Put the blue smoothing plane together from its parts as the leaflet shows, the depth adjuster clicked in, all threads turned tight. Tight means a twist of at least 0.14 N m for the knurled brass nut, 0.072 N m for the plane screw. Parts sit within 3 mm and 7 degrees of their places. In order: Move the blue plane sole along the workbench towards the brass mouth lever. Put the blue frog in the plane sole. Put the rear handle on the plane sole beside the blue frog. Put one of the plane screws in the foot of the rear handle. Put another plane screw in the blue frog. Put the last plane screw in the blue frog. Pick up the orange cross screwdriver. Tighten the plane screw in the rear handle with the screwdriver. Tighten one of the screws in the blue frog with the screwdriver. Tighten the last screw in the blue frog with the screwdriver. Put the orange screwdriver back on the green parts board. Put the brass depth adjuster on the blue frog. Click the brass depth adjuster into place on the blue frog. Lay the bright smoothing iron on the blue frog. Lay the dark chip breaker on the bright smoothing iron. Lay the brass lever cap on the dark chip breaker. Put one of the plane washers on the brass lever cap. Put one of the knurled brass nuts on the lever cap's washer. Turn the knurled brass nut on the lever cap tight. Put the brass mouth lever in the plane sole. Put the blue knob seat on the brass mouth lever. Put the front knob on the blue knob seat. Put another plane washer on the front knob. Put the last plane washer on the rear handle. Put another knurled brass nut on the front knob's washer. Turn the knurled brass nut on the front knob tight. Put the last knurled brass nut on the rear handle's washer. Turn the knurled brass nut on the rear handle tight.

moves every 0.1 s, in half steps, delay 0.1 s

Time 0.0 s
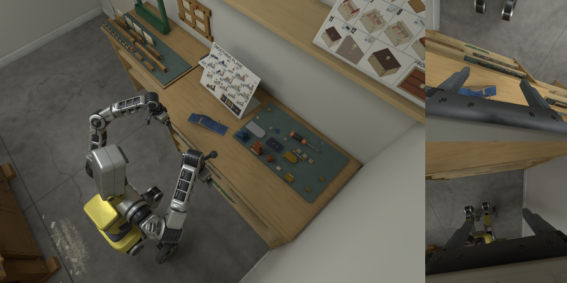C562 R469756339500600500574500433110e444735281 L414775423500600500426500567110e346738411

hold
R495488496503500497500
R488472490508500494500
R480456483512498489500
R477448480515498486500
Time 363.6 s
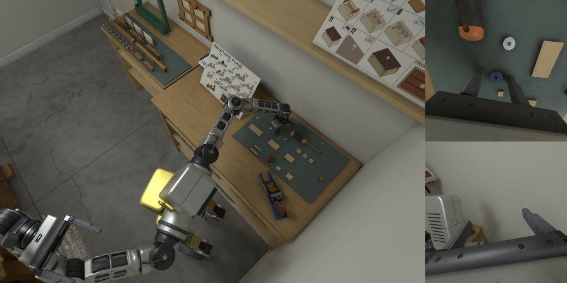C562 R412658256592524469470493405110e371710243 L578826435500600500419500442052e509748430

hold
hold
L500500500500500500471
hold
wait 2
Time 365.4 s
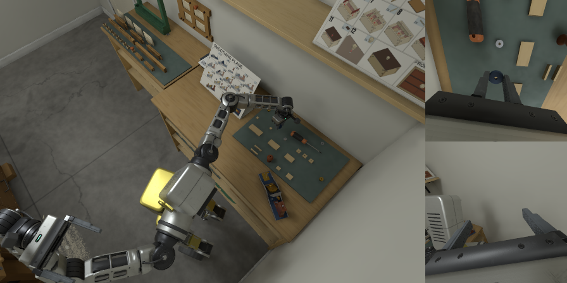C562 R412658256592524469470493405110e371710243 L575804429500600500417500445030e503742433

L458492392500516500500e485500508
L456498385499516502500
L456502383499516502500
L456504383499516502500
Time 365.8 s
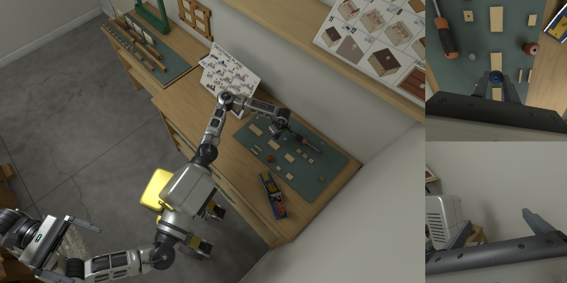C562 R412658256592524469470493405110e371710243 L567802405500600501411501455030e501742433

L456502383499516502500
L456502385499516502500
L458502390499516502500
L463502399500514500500
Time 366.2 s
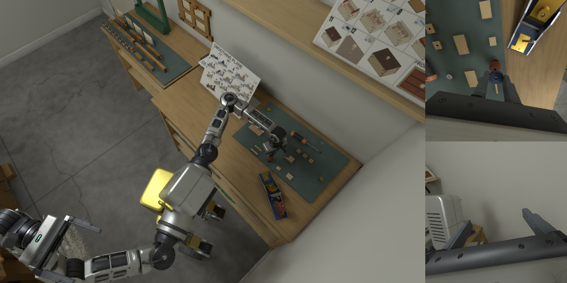C562 R412658256592524469470493405110e371710243 L557802380500600500406500466030e508745431

L472504423500510500500
L481510449499508502500
L490516475
L497520492
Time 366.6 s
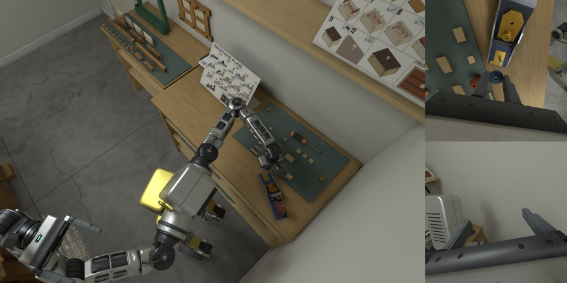C562 R412658256592524469470493405110e371710243 L552803365500600500404500473030e515748427

L500514500
hold
L500500500
hold
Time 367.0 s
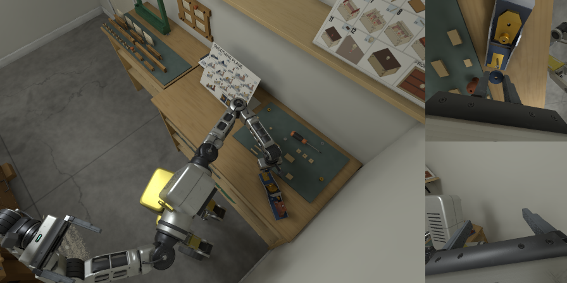C562 R412658256592524469470493405110e371710243 L551806365500600500404500473030e515749427

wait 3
L502500494
L505500485
L507502480
L507502480
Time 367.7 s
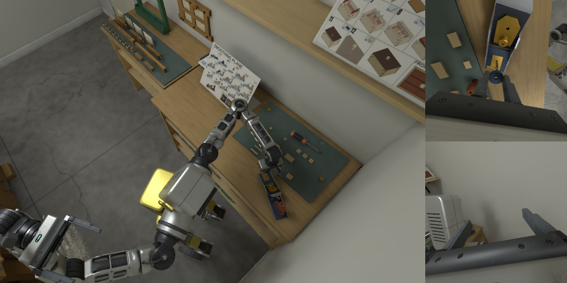C562 R412658256592524469470493405110e371710243 L552806362500600500404500473030e517750425

L503504487
L501506496
L500510500
L500514500
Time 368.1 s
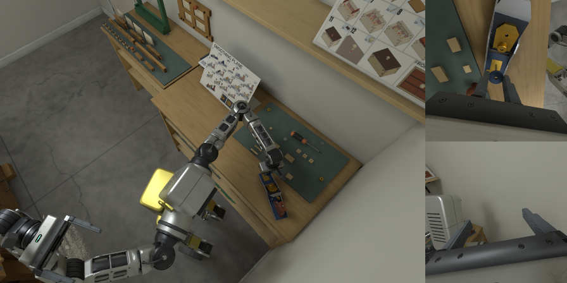C562 R412658256592524469470493405110e371710243 L553807361500600500404500473030e519751424

L500516500
L500514500
L500510500
L500506500
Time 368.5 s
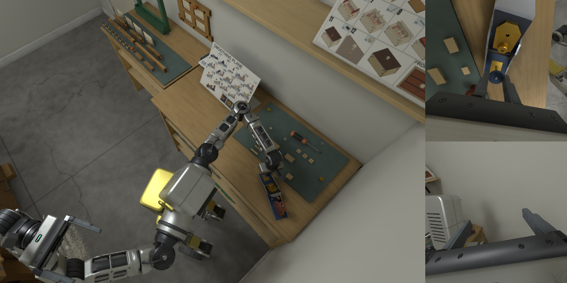C562 R412658256592524469470493405110e371710243 L553810361500600500404500473030e519751424

L500504500
hold
hold
hold
L500512500
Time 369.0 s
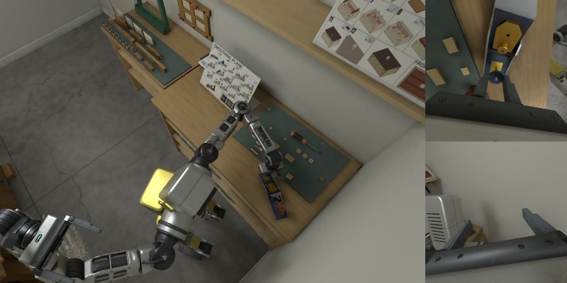C562 R412658256592524469470493405110e371710243 L553811361500600500404500473030e519752424

L500528500
L500546500
L500558500
L500552500
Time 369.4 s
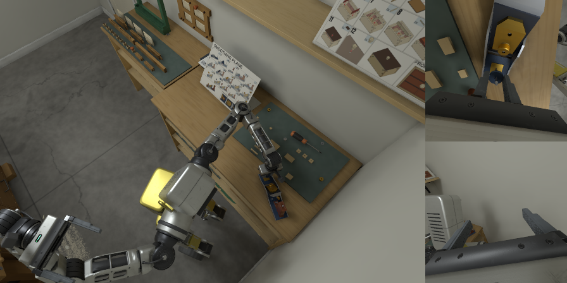C562 R412658256592524469470493405110e371710243 L553818361500600500404500473030e519754423

L500536500
L500520500
L500510500
L500504500
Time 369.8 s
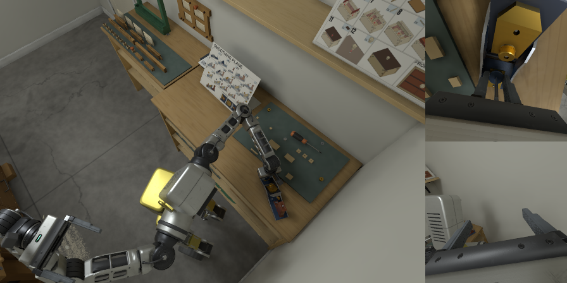C562 R412658256592524469470493405110e371710243 L553825361500600500404500473030e520755423

hold
hold
L500500500500500500511
hold
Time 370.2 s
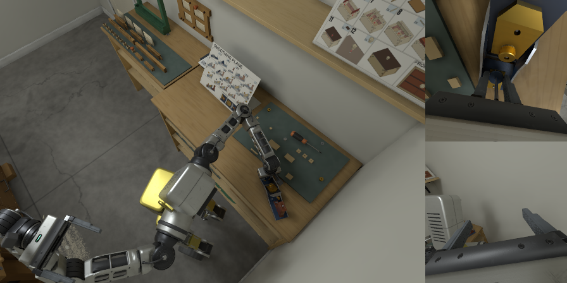C562 R412658256592524469470493405110e371710243 L553826361500600500404500473041e520755423

hold
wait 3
L500494500
L500480500
L500458500
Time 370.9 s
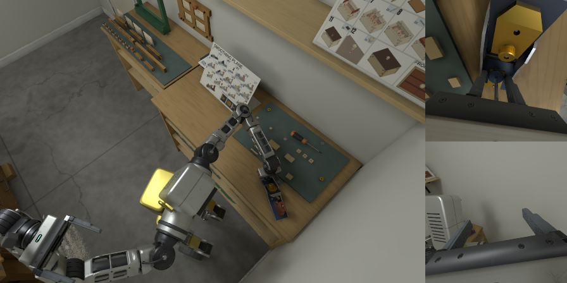C562 R412658256592524469470493405110e371710243 L553824361500600500404500473041e519755423

L500434500
L504426514500508500500
L508432536500522500500
L518452568500538500500
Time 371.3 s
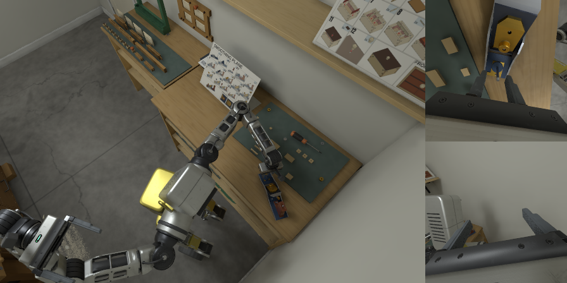C562 R412658256592524469470493405110e371710243 L554809364500600500402500481041e516750426

L527474597500554500500
L528492601500556500500
L524500582502546501500
L515510553502530501500
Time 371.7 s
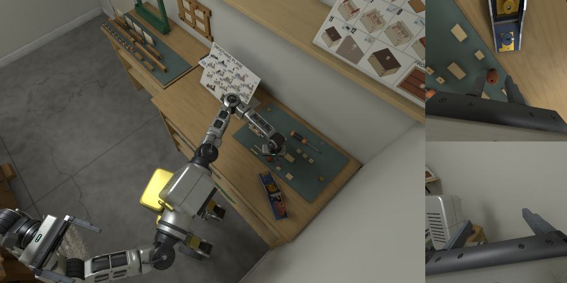C562 R412658256592524469470493405110e371710243 L559806384500600500402500518041e505744432

L506520524500514500500
L502520507500504500500
hold
hold
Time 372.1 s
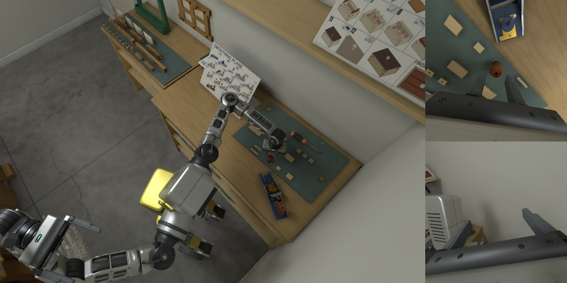C562 R412658256592524469470493405110e371710243 L560809387500600500403500524041e505743432

L498500499
hold
hold
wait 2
L500500500500500500514
